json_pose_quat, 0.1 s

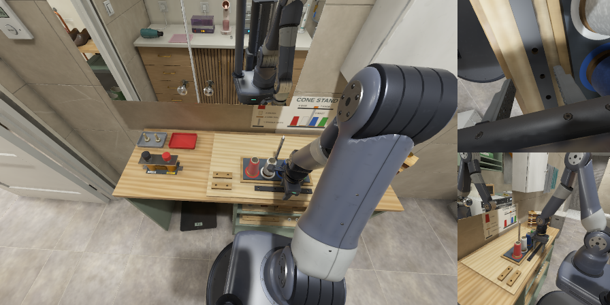R 367 8 33, -1 0 -100, 98 17 -1, 56. Base. Camera 13 170 718, 58 14 -80, 23 -97 0
{"arm": {"position": [0.367, 0.008, 0.033], "rotation": [0.002, -0.643, -0.766, 0.004], "gripper": 0.056}, "base": [0.000, 0.000, 0.000]}

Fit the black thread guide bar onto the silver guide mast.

{"arm": {"position": [0.370, 0.009, 0.043], "rotation": [0.002, -0.643, -0.766, -0.002], "gripper": 0.057}}
